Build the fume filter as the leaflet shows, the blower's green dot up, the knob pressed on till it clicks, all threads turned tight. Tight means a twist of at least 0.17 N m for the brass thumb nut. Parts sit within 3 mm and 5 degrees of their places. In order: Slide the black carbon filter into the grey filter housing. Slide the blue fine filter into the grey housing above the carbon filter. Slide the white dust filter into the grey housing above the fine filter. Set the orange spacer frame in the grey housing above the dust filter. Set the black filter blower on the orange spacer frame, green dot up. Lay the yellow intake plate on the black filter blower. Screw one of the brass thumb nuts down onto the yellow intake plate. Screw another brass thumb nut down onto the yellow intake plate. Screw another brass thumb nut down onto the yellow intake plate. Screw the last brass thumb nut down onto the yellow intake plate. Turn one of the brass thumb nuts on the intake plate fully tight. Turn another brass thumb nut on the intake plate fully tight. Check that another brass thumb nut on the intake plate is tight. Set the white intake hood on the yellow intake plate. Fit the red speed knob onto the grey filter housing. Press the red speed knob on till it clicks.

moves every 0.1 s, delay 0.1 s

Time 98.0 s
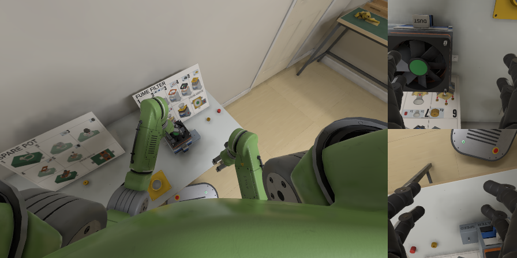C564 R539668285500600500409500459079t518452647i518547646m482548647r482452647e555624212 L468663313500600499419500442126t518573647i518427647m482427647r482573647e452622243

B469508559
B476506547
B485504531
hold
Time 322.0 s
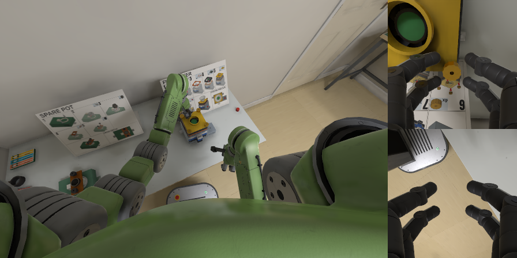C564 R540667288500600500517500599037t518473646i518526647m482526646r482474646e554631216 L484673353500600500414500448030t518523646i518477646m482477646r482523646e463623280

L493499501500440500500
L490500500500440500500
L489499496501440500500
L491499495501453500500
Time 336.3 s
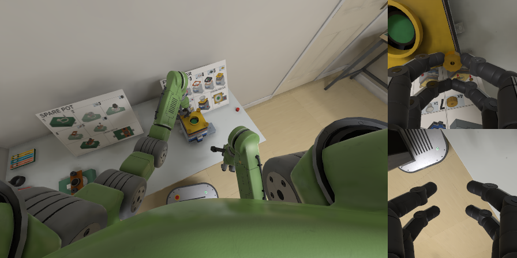C564 R540667288500600500517500599037t518473646i518526647m482526646r482474646e554631217 L484673357500600500401500487016t519516645i518484646m482495641r482504641e464621284

L499498502t500501500i500499500m500499500r500501500
Lt500501499i500499499m500499499r500501499
Lt500501499i500499499m500499499r500501499
Lt500504500i500495500m500493501r500507501
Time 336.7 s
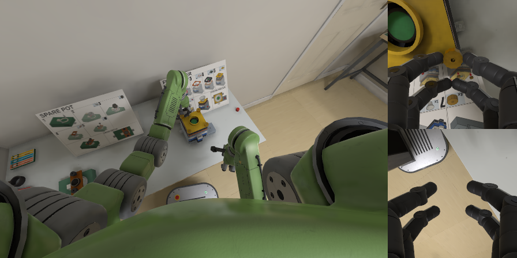C564 R540667288500600500517500599037t518473646i518526647m482526646r482474646e554631216 L484673358500600500401500488023t519520646i518481646m482492641r482507642e464620284

Lt499508500i500492500m500487503r500514503
L500498498500499500500t499507501m500486504r500515504
L500490498t500503501i500497501m500488504r500512504
L500482499r500507502
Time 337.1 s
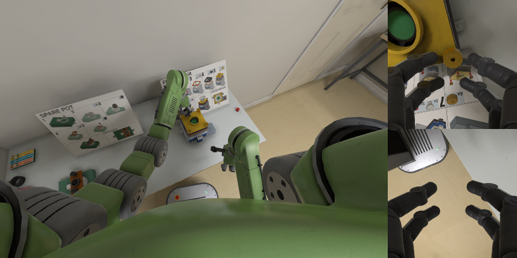C564 R540667288500600500517500599037t518473646i518526647m482526646r482474646e554631216 L484673358500600500401500487036t518526646i518474646m482482644r482518644e464620284

L503476501t500499500m500496501r500504501
L508476503
L518483507
L528494511m500499500r500501500
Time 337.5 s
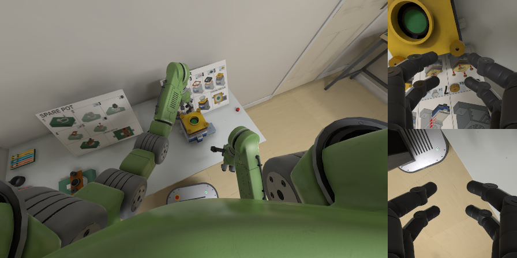C564 R540667288500600500517500599037t518473646i518526647m482526646r482474646e554631216 L486663359500600500401500487037t518526646i518474647m482475646r482525646e465617286

L537498516
L541499518
L536501515
L527505510
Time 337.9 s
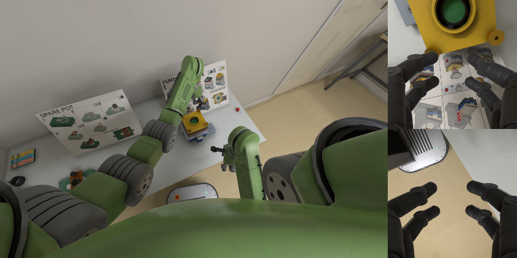C564 R540667288500600500517500599037t518473646i518526647m482526646r482474646e554631216 L501663366499600499401499487036t518526646i518474647m482474646r482526646e473609293

L515513505501499499500
L506520502
L501521500
L499517499
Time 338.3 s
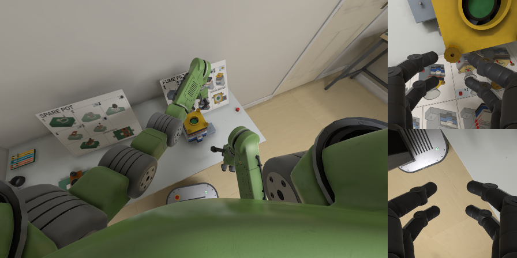C564 R540667287500600500517500599037t518473646i518526647m482526646r482474646e554631216 L507669368500600499401500486036t518526646i518474647m482474646r482526646e477604297

L499509499
hold
hold
hold
hold
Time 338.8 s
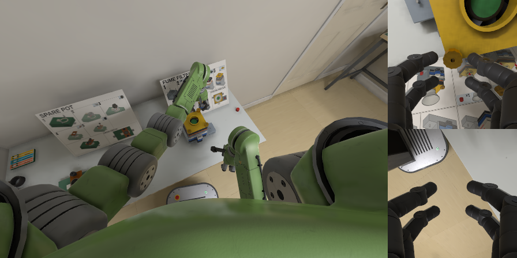C564 R540667287500600500517500599037t518473646i518526647m482526646r482474646e554631216 L507673368500600500401500486036t518526646i518474647m482474646r482526646e477605297

hold
L499500499
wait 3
L498499498500499500500i500502499m500501500r500499500
L498499498500498500500t500490497i500516495m500515496r500485496
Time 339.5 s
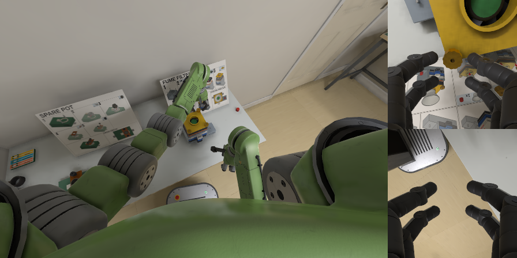C564 R540667287500600500517500599037t518473646i518526647m482526646r482474646e554631216 L507673368500600500401500486036t518526646i518474647m482474646r482526646e477605297

Lt500498500i500502500m500502500r500498500
Lt500491498i500512497m500513497r500487497
Lt500503502i500496502m500495502r500505502
Li500495501
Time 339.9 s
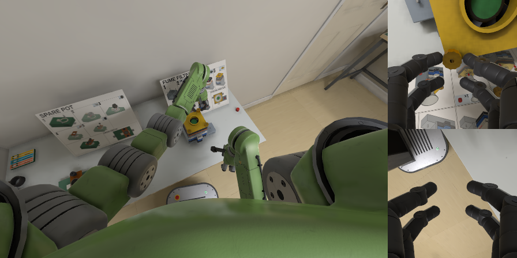C564 R540667287500600500517500599037t518473646i518526647m482526646r482474646e554631216 L507673368500600500401500484022t518519645i518481645m482484645r482516645e477605297

Li500494502
Li500497500
L499499499500502500500t500497500i500503500m500503500r500497500
L501499500500509500500t500494500i500510500m500505500r500495500
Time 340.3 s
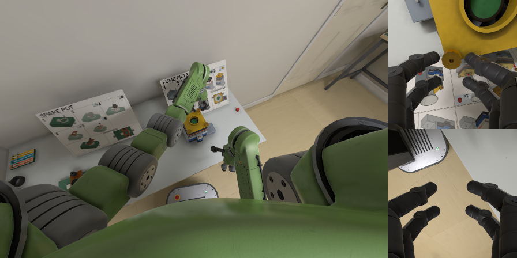C564 R540667287500600500517500599037t518473646i518526647m482526646r482474646e554631216 L507673368500600500401500484032t518523647i518476647m482477647r482523647e477605297

L502499500500515500500i500511500m500505500r500495500
L502499499501512500500t500494500i500502500m500505500r500495500
L500499499501506500500t500499500i500499499m500505500r500495500
L499500498500502500500t500492497i500513495m500509497r500491497
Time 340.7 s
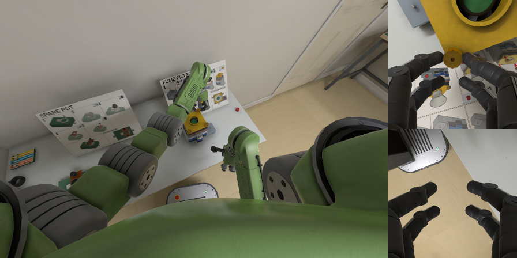C564 R540667287500600500517500599037t518473646i518526647m482526646r482474646e553631216 L508673368500600500400500500021t518518647i518481648m482483647r482517647e477604297

L499499499t500478489i500535483m500528485r500472485
L499499499500501500500t500466480i500549467m500541470r500459470
L499499499500502500500t500463476i500552460m500537470r500463470
L500499499500509500500t500463476i500552460
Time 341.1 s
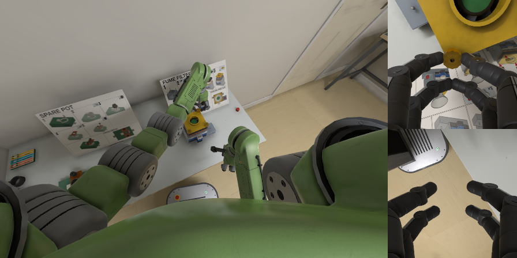C564 R540667287500600500517500599037t518473646i518526647m482526646r482474646e554631216 L508673368500600500400500502017t518516646i518483646m482495641r482505641e478604297

L501498499500515500500m500536472r500464472
L501498498500512500500
hold
hold
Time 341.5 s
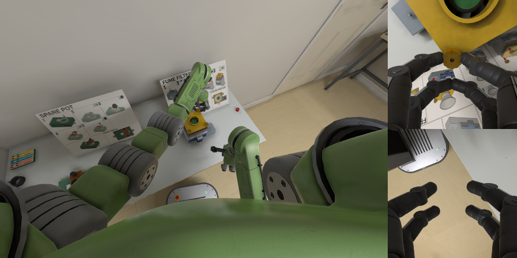C564 R540667287500600500517500599037t518473646i518526647m482526646r482474646e554631216 L509673368500600500401500517017t519516646i518483646m482495641r482504641e478604298

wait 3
L500498498500501500500
hold
hold
L501498498500511500500
L503498497500521500500
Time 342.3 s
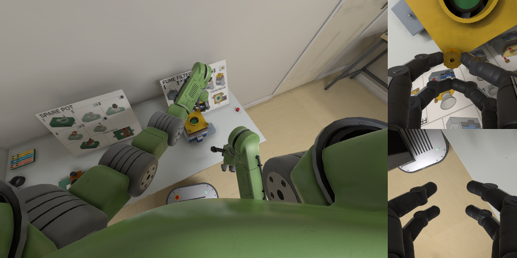C564 R540667287500600500517500599037t518473646i518526647m482526646r482474646e554631216 L509673368500600500401500517017t519516646i518483646m482495641r482504641e478604297

L503498497500525500500
L503498496500523500500
L502498497500515500500
hold
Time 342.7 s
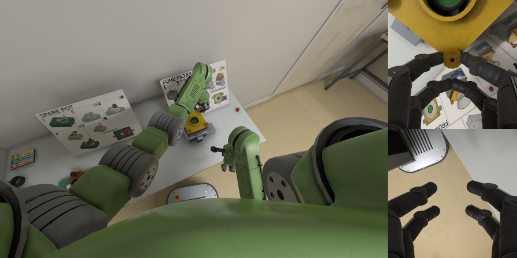C564 R540667287500600500517500599037t518473646i518526647m482526646r482474646e554631216 L510673368500600500411500546017t519516646i518483646m482495641r482504641e479603297

hold
L501498497500509500500
L502498496500515500500
L501498496500512500500
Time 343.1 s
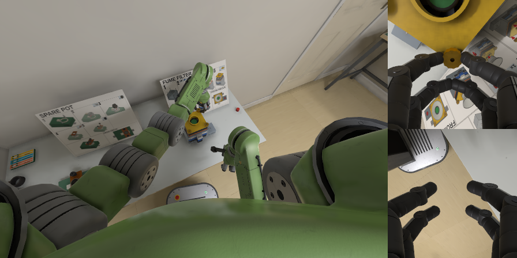C564 R540667287500600500517500599037t518473646i518526647m482526646r482474646e554631216 L511673368500600500416500554017t520516646i518483646m482495641r482504641e479603297

hold
Lt498463476i501552461
Li501552461
L500498497500502500500i501552461
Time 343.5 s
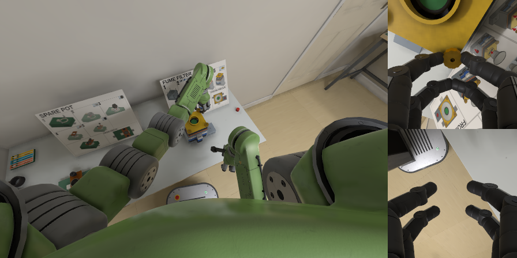C564 R540667287500600500517500599037t518473646i518526647m482526646r482474646e554631216 L511673367500600500422500562017t520516646i518483646m482495641r482504641e479604296

L501498497500508500500i501552461
L501498496500514500500i501552461
L501498496500511500500i502552461
L500498497500505500500i502552461
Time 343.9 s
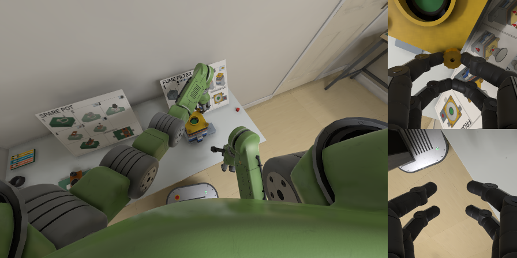C564 R540667287500600500517500599037t518473646i518526647m482526646r482474646e554631216 L511673367500600500428500570017t519516646i518483646m482495641r482504641e479604296

Li502552461
Li502552461
L500498497500502500500i502552461
L501498497500509500500i502552461
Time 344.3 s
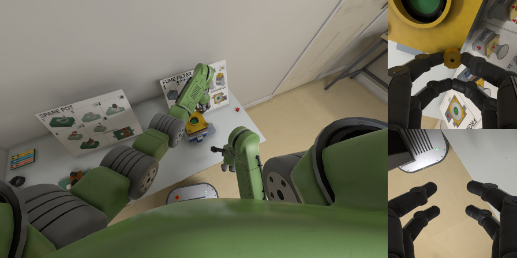C564 R540667287500600500517500599037t518473646i518526647m482526646r482474646e554631216 L511673367500600500431500572017t519516646i518483646m482495641r482504641e479604296

L501498496500515500500i502552461
L501498496500512500500i502552461
Li502552461
Li502551461
